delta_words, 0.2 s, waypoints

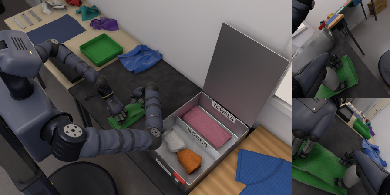R -55 1238 913, 4 100 -4, -63 5 78, 46, tips 15 16 124, 21 77 124, 4 77 124, -12 78 120, -28 74 110. L -176 1238 811, 7 100 -7, -65 10 76, 46, tips 15 -17 123, 20 -79 124, 4 -77 125, -12 -73 121, -28 -74 109. Base. Camera 2062, -1 79 61, 100 1 0

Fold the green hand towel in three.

R right 2 down 2 near 3 tipaway 0 close 17t501517497i500494501m500497500r499494501l500499500 L right 2 down 2 near 2 tipaway 1 close 17t501483499i500508501m500504500r500501500l500501500 B500500500
